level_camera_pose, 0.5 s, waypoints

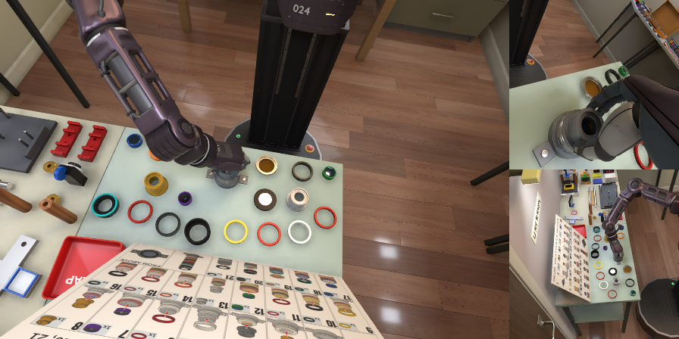R -19 567 292, -1 100 0, 96 1 28, 36, tips 12 13 105, 20 62 105, 5 62 105, -8 34 50, -18 33 46. Base. Camera 621, 7 89 45, 100 -8 0
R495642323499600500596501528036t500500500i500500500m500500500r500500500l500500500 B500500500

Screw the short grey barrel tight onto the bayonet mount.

R495642323500600500586500449022t502510499i499493499m500494499r500501498l500501498
